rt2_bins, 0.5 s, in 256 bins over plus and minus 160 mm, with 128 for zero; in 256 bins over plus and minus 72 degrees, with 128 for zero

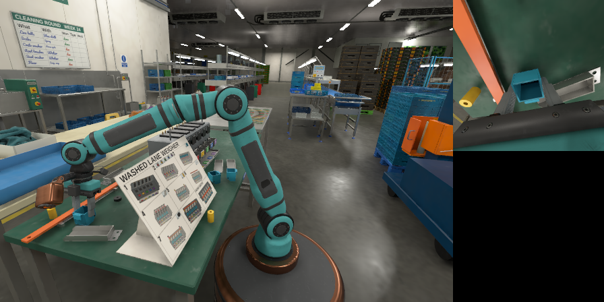R 57 775 41, -16 7 -99, -43 -90 0, 49. Base. Camera -708 437 531, 91 -23 -34, -24 -97 2

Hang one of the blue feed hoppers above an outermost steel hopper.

0 145 105 164 128 127 119 165 128 128 128
